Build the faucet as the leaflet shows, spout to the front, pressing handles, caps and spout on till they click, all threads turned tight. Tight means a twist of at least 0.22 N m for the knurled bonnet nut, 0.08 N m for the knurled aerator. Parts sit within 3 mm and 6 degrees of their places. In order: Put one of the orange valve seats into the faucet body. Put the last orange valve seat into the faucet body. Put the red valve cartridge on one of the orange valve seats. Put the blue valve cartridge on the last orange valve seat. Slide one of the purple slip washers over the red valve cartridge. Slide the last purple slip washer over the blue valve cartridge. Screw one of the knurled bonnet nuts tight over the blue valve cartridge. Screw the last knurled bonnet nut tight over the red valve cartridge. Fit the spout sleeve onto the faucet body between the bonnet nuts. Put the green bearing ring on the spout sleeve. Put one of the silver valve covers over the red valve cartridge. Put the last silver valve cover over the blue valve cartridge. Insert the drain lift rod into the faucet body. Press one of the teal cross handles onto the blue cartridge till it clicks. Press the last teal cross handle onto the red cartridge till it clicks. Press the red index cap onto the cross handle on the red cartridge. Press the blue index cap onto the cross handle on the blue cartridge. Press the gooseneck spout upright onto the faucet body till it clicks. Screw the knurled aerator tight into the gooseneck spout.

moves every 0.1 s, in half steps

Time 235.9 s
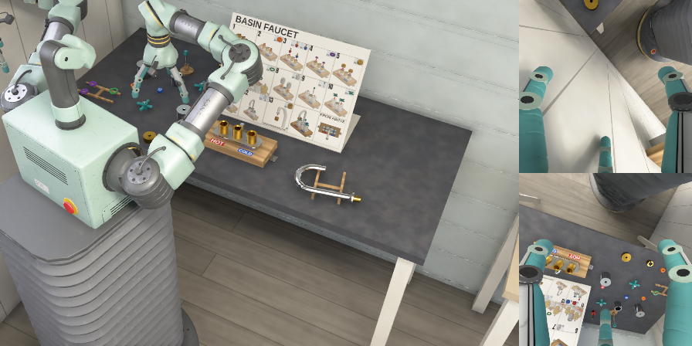C545 R443763602500600500420500561142t500418647i571541647m429541647e498712559 L307769640500600500580500440142t500582647i571459647m429459647e375723645

R501498497 L501496497
B503496494
B510485480
B519472462
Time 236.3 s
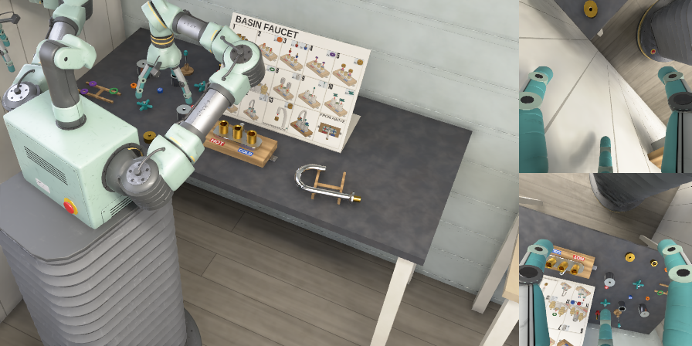C545 R448763600501600499423501563142t500418647i571541647m429541647e502712556 L314770643501600500578499437142t500582647i571459647m429459647e381723645

B525463450
B527460447
L508494494 B524465454
R486494496 B516477469
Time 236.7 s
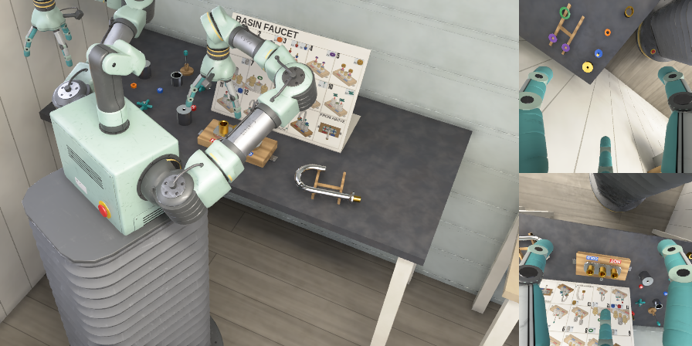C545 R485764589498600500433499574142t500418647i571541647m429541647e526712538 L358768651498600500568501426142t500582647i571459647m429459647e420723644

hold
hold
hold
hold
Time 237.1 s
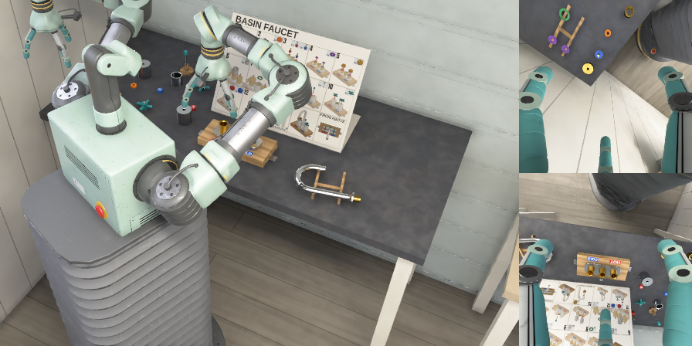C545 R479762589501600500433501574142t500418647i571541647m429541647e527711537 L352770652501600500567499426142t500582647i571459647m429459647e422723644

hold
hold
hold
hold
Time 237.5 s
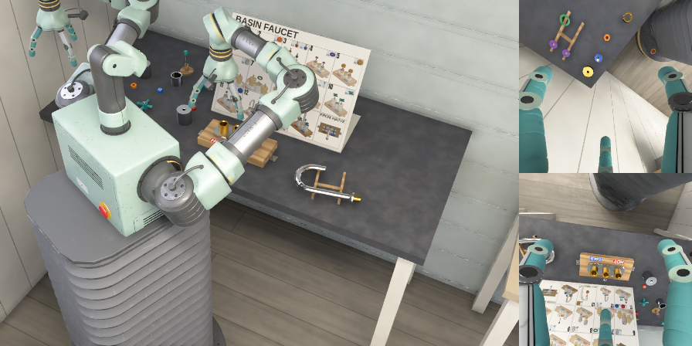C545 R484763588499600500433500575142t500418647i571541647m429541647e529712536 L358769652499600500567500426142t500582647i571459647m429459647e424723644

hold
hold
hold
hold
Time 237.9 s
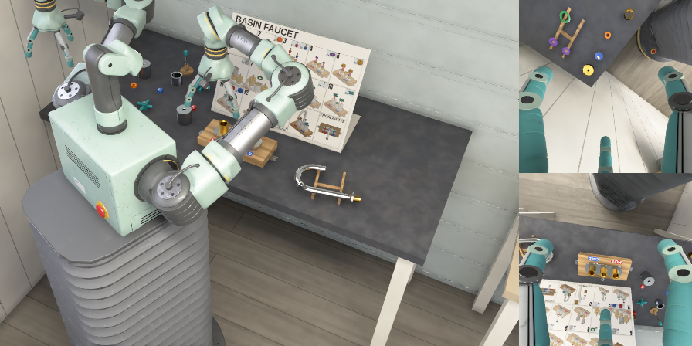C545 R481763589500600500433501574142t500418647i571541647m429541647e528712537 L355770652500600500567500426142t500582647i571459647m429459647e423723644

R506498495
L502496496
hold
hold
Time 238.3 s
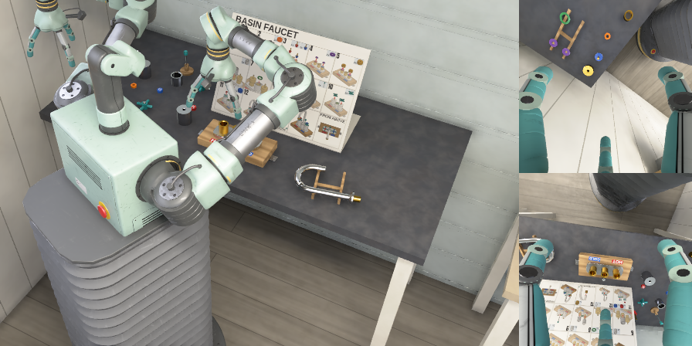C545 R482763589500600500433500574142t500418647i571541647m429541647e528712536 L356769652500600500567500426142t500582647i571459647m429459647e423723644

hold
hold
hold
hold
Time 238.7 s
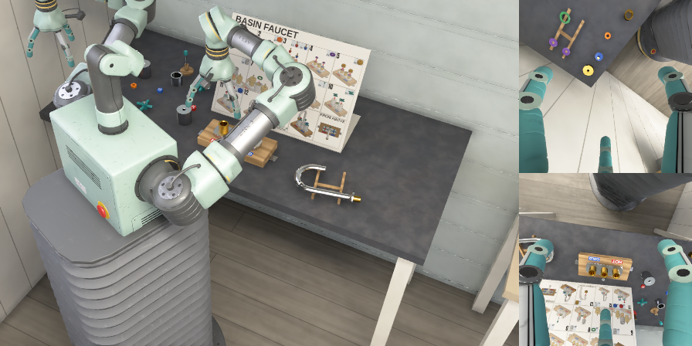C545 R482763589500600500433500574142t500418647i571541647m429541647e528712536 L356769652500600500567500426142t500582647i571459647m429459647e423723644

hold
R522500470 L503470479492498515500t500498500i498501500m502501500
R547504442 L510442459484496533500t500490500i491505500m509505500
R579506408 L520408432474492555500t500488500i490506500m510506500
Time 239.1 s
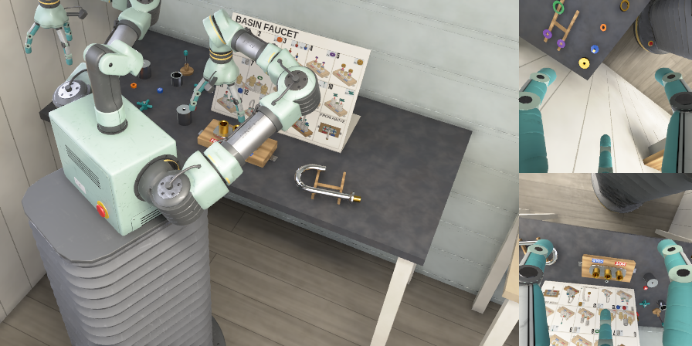C545 R486764584500600500433500574142t500418647i571541647m429541647e532712533 L356764648489599494568503427135t500575647i565462647m435462647e427724643

R600508387 L530392410466488567500t500489500i490506500m510506500
R610510376 L536388396460482576500t500493500i491505500m509505500
R607510373 L536398393456478577500t500494500i490506500m510506500
R604510376 L535412397453472574500t500495500i490506500m510506500e560612474
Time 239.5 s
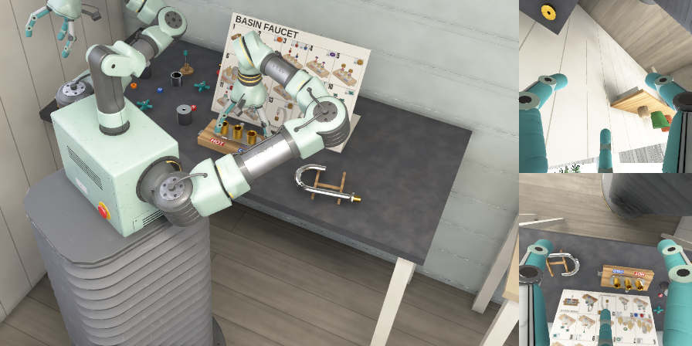C545 R505766563500600500433499574142t500418647i571541647m429541647e545715511 L361745631450581470571517431109t500565647i553469647m447469647e443736637

R604508376 L534426403449468569500t500494500i490506500m509505500e542624478
R605510375 L535438410448462565500t500493500i490506500m510506500e519632486
R607508376 L536446417448458562500t500492500i490506500m510506500e492636494
R607508376 L536454426448452559500t500492500i490506497m510506498e472638498
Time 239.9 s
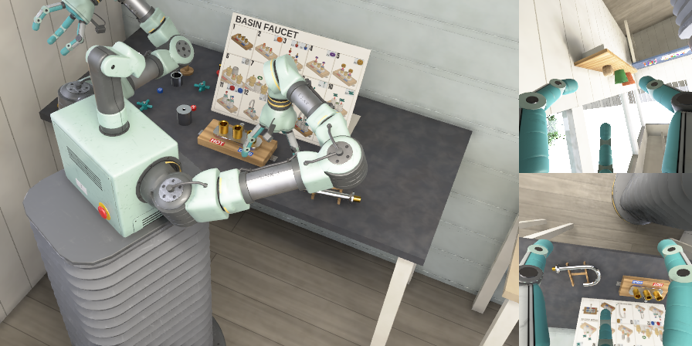C545 R524767542499600500433499574142t500418647i571541647m429541647e552719482 L367734615436545437576527441085t500556647i541476647m458476647e447757635

R607510376 L535462437448448556500t500492499i490506492m510506492e452636500
R607512376 L534470448449444554500t500491500i490506489m510506489e435632502
R607510376 L534472457452440551500t500491499i490506489m510506488
R607510376 L533476465456436550500t500488493i490505493m510505493
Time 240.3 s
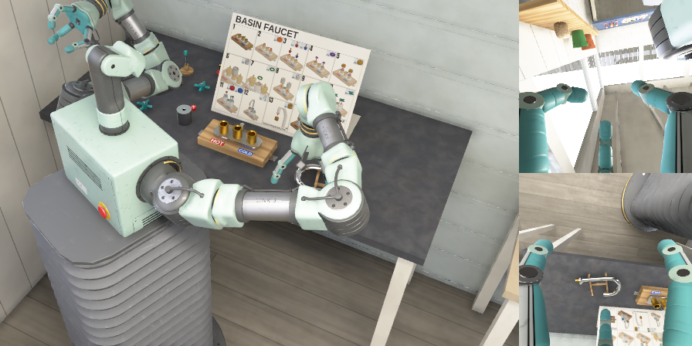C545 R543770521499600500433499574142t500418647i571541647m429541647e550724455 L374727605454503411583537458057t500545646i528484635m472484635e436780636

R607508376 L533478474463434549500t500488489i497502496m504502496
R607508376 L535480482469432549500t500488488i498501499m503501499e381576507
R604508382 L536482487477430550500t500489492i498501499m503502499e375556509
R588508400 L537482491486428550500t500492497i499500500m501500500e366534515
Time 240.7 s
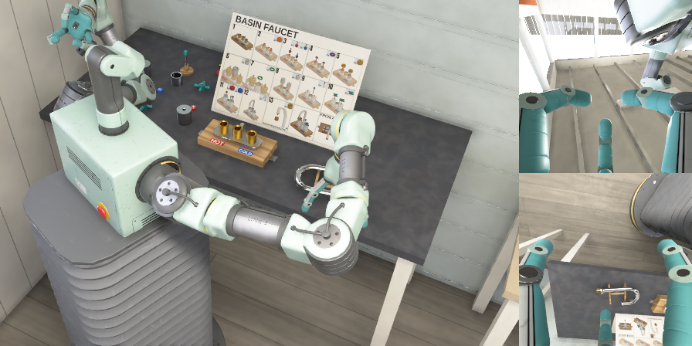C545 R561772500499600501433499574142t500418647i571541647m429541647e543731436 L382723601496479402581557484040t500529633i524486632m476486632e416795637

R567504425 L539482495494428553500t500497502i491505496m509505496e357510520
R538500456 L541480498507430556500t500506503i499501500m501501500e357482525
R517498480 L547480501516434558500t500501499i500500501e358454530
L555478499529440560500t500494496i499501500m501501500e365422534
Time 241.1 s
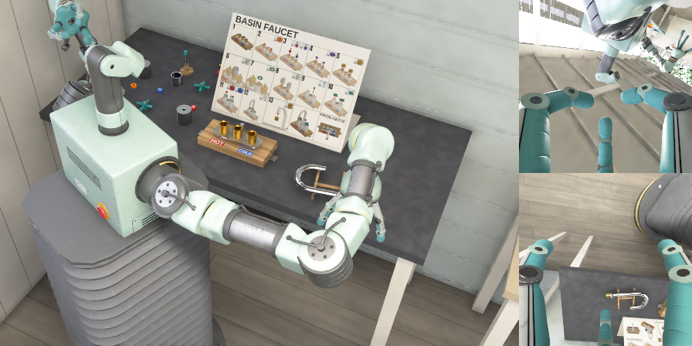C545 R567773493499600500433499574142t500418647i571541647m429541647e541733431 L391721601541489409558580516037t500530634i522488632m479488632e391793641

L565478498539450562500t500495498i501499501m498499501e375398534
L575478495546466561500t500498499e396374533
L584482490549478558500e443360535
L584488487548492551500e463364528
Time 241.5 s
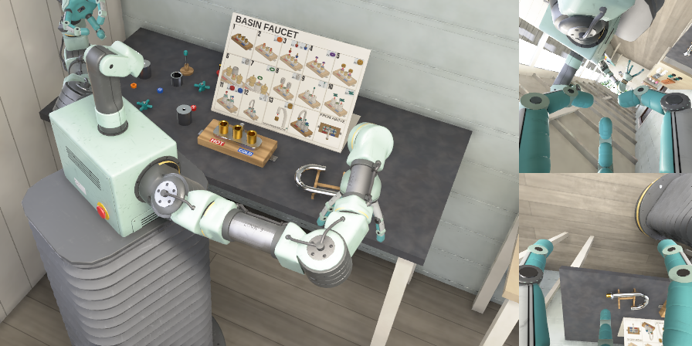C545 R567773493500600500433500574142t500418647i571541647m429541647e541733431 L405719601554530422521585547036t500526632i522487633m478487632e373774647

L582492484544500544500e491376524
L559496488531504532500e502410514
Le509452508
L510498496
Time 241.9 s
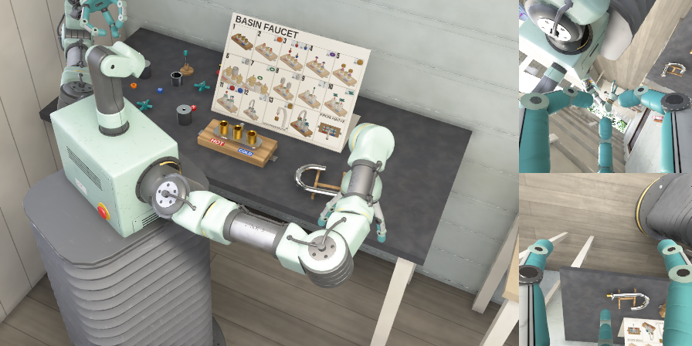C545 R568773493500600500433500574142t500418647i571541647m429541647e541733431 L414719600546552428508578562036t500526632i522487633m477487633e373756650

L499498499
hold
L496498498500500500500
hold
hold
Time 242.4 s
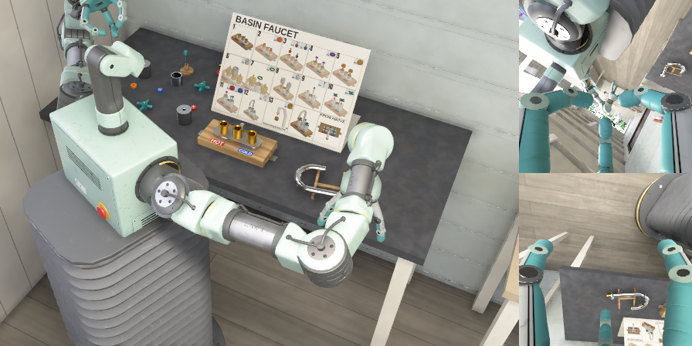C545 R568773493500600500433500574142t500418647i571541647m429541647e541733431 L414719600546552428507578562036t500526632i522487633m477487633e373756650

hold
hold
R496494498 L497496497
hold
hold
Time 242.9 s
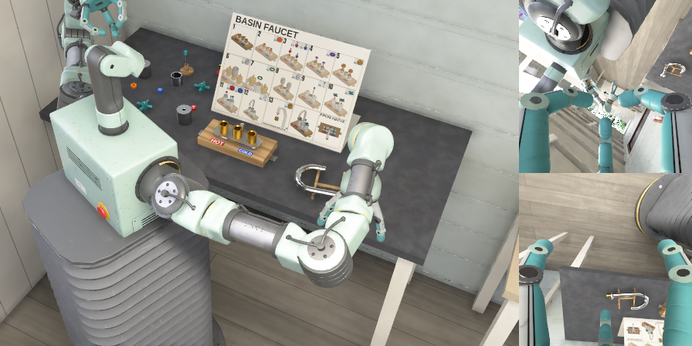C545 R567772493500600500433500574142t500418647i571541647m429541647e541733431 L414719600546552428507578562036t500526632i522487633m477487633e373756650

L497498497
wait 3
L499498499
L504500502503500500500
L511502504504498499500e493492498
L519506507507496499500e490492498
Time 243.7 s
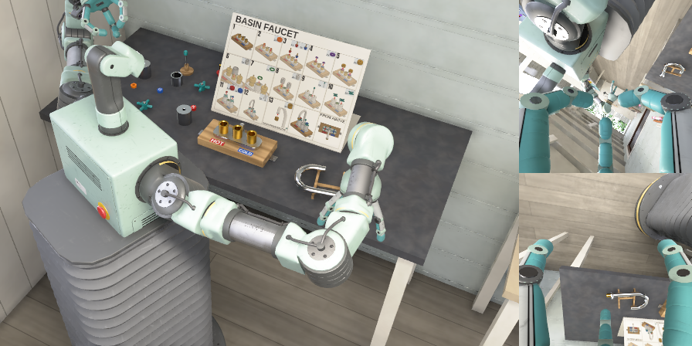C545 R567772493500600500433500574142t500418647i571541647m429541647e541733431 L415719600546553428507578562036t500526632i522487633m477487633e373755650

L528508510511494498500e478488496
L533514513514492498500e480486496
L539518519517492498500e473484494
L544526525518490500500e476484494
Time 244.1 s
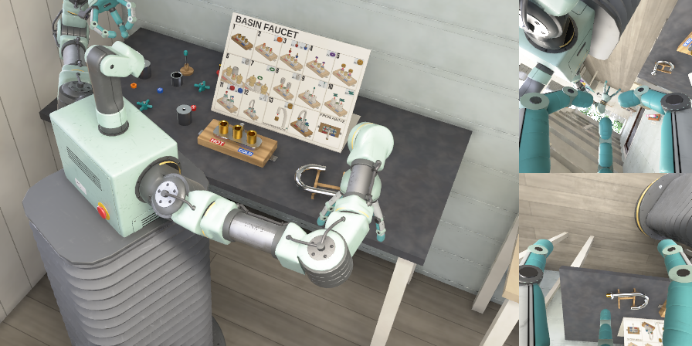C545 R567772493500600500433500574142t500418647i571541647m429541647e541733431 L421722602549558434505573568036t500526632i522487633m477487633e369753650

L546532531521490500500e472482493
L546540540525490502500e465478491
L544548547530490500500e461478489
L538556555531490502500e458480489
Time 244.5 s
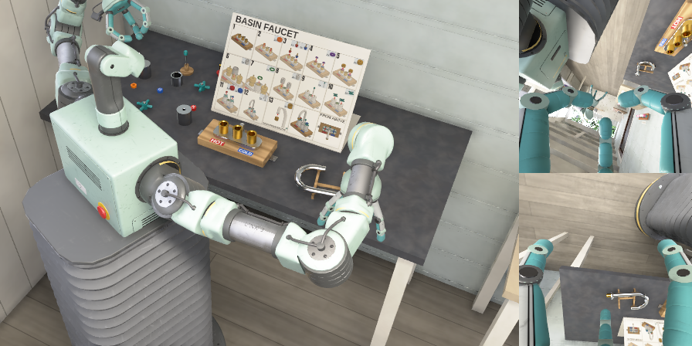C545 R568772493500600500433500574142t500418647i571541647m429541647e541733431 L429729609551566446501563578036t500526632i522487633m477487633e364749648

Re501498504 L533566562534492502500e457482485
L524574569535494506500e453482480
L514584576538496509500e455482479
L502590581539498511500e453488477
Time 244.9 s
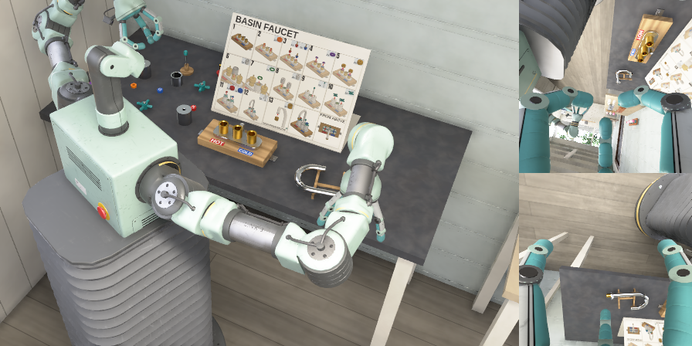C545 R567772493500600500433500574142t500418647i571541647m429541647e541733431 L434741621551577462497546589036t500526632i522487633m477487633e356746645

L488596583539500514500e451490474
L475602584537502515500e448494471
L461606583537506518500e447496467
L447610579536508519500e447500467
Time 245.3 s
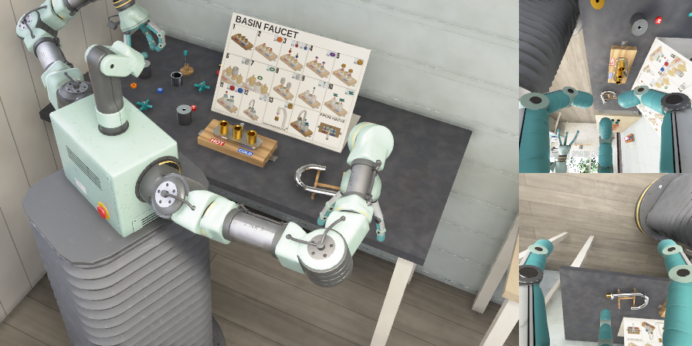C545 R567772493500600500433500574142t500418647i571541647m429541647e541733431 L431759636544588480495525597036t500526632i522487633m477487633e346745640

L436612573533512522500e450506464
L427612565530514522500
L419612556526518523500
L414610547524518524500e453508465
